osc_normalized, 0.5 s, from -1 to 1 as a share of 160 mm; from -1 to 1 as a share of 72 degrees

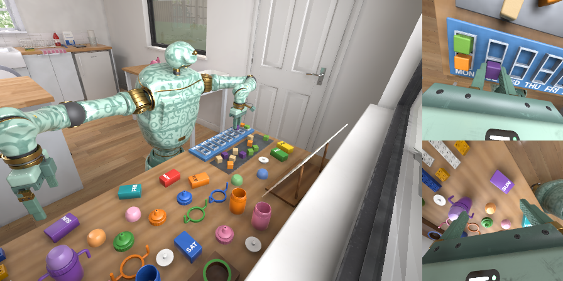R 417 -709 983, 1 0 -100, -87 49 0, 110. L 404 229 854, 0 1 -100, -3 -100 -1, 27. Base. Camera 991 -730 1411, -54 66 -51, 76 65 4

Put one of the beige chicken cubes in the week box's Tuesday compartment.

[0.000, 0.000, 0.000, 0.000, 0.000, 0.000, -1.00, 0.007, -0.001, -0.042, -0.002, -0.003, 0.001, 0.27, 0.000, 0.000, 0.000]
